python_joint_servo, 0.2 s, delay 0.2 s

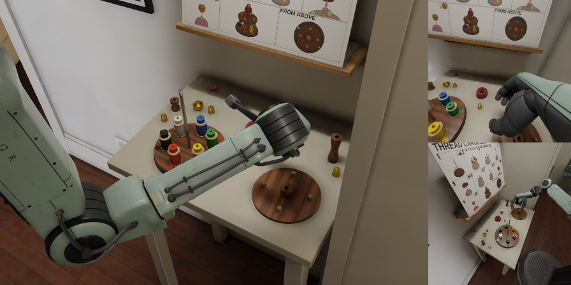R joints 19 0 103 37 -78 -14, 545 12 119, -6 47 -88, 100 9 -2, 45, tips 19 25 149, 31 91 150, 8 88 150, -13 48 79. Torso joints 787. Camera 41 -454 800, 44 56 -70, 73 -67 -8
arm.servo_j([0.332, 0.002, 1.798, 0.637, -1.364, -0.242])
arm.gripper.move(0.045)
arm.move_thumb(0.019, 0.025, 0.149)
arm.move_index(0.031, 0.091, 0.150)
arm.move_middle(0.008, 0.088, 0.150)
arm.move_ring(-0.013, 0.048, 0.079)
torso.move(0.787)

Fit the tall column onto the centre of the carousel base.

arm.servo_j([0.318, 0.073, 1.773, 0.496, -1.342, -0.248])
arm.gripper.move(0.039)
arm.move_thumb(0.019, 0.027, 0.148)
arm.move_index(0.031, 0.086, 0.150)
arm.move_middle(0.008, 0.086, 0.149)
arm.move_ring(-0.013, 0.049, 0.079)
